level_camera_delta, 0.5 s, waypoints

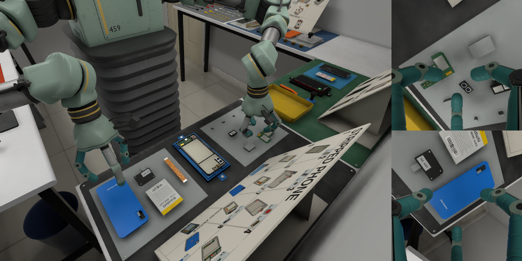R -201 427 291, 18 95 -27, -33 -20 -92, 79, tips 0 -48 146, 41 24 146, -41 24 146. L 211 482 498, 18 98 -4, -78 12 -62, 44, tips 0 30 133, 26 -15 133, -26 -15 133. Base. Camera 517, 1 70 72, 100 -1 0

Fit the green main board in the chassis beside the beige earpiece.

R500500500500500500501t500501500i500500500m500500500 L535508505522498498499t500500500i500500500m500500499 B500500500
